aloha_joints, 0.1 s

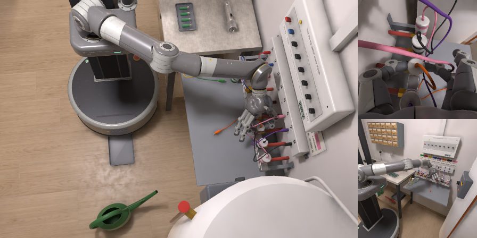R joints -42 79 63 50 95 -90 28, 576 686 141, 72 6 -69, 11 -99 3, 32, tips 0 -32 157, 30 95 177, 0 23 158, -30 94 177. Torso joints 737. Base. Camera 955 190 1597, -30 9 -95, 11 99 6
[-0.741, 1.382, 1.103, 0.866, 1.658, -1.568, 0.485, 0.21, 0.000, -0.032, 0.157, 0.030, 0.095, 0.177, 0.000, 0.023, 0.158, -0.030, 0.094, 0.177, 0.737, 0.000, 0.000, 0.000]

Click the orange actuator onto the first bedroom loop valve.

[-0.746, 1.404, 1.092, 0.856, 1.652, -1.552, 0.478, 0.11, 0.000, -0.010, 0.148, 0.030, 0.096, 0.176, 0.000, -0.009, 0.141, -0.030, 0.094, 0.177, 0.735, 0.000, 0.000, 0.000]
